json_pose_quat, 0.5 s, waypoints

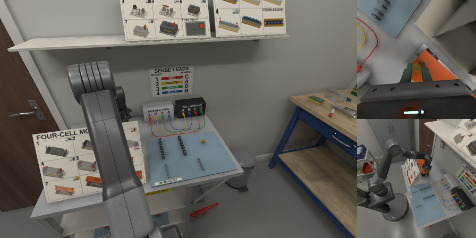R 684 -23 118, 0 0 -100, -61 79 0, 23. Base. Camera -85 -33 711, 75 -30 -58, -37 -93 0
{"arm": {"position": [0.684, -0.023, 0.118], "rotation": [0.002, -0.321, 0.947, -0.002], "gripper": 0.023}, "base": [0.000, 0.000, 0.000]}

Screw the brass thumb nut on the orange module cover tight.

{"arm": {"position": [0.684, -0.022, 0.118], "rotation": [0.001, -0.165, 0.986, -0.002], "gripper": 0.034}}
